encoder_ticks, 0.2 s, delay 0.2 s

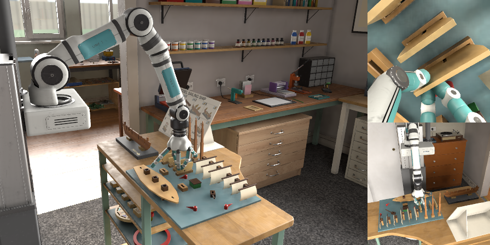R joints -1 56 103 0 20 86, 557 7 53, 0 0 -100, 10 -100 0, 5, tips 0 -11 147, 112 -36 130, 7 7 148, -6 7 148, -113 -37 129. Torso joints 859. Base. Camera -27 -1207 703, 42 85 -31, 90 -44 2
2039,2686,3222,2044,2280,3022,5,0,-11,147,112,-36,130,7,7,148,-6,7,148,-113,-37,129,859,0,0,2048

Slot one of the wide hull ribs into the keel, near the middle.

2038,2670,3232,2044,2286,3022,0,0,4,137,103,-33,138,-2,-3,138,3,-4,138,-103,-34,137,859,0,0,2048
